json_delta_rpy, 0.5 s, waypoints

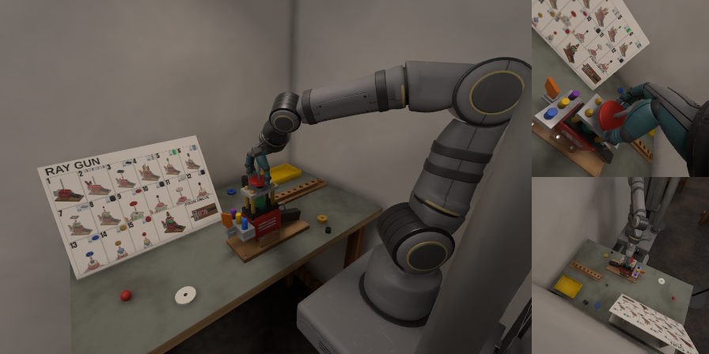R 413 105 210, 0 -5 -100, 100 0 0, 51, tips 12 7 105, 20 71 106, 5 71 105. Base. Camera -79 437 507, 73 -52 -45, -59 -80 -3

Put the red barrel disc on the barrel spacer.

{"arm": {"position": {"x": 5.4, "y": 3.9, "z": 12.2}, "grip": 0.71, "thumb": {"thumb_x": 0.3, "thumb_y": -3.6, "thumb_z": 0.0}, "index": {"index_x": 0.0, "index_y": 3.8, "index_z": 0.0}, "middle": {"middle_x": 0.0, "middle_y": 3.8, "middle_z": 0.2}}, "base": {"forward": -0.1, "left": -0.1, "turn_left": 0.0}}
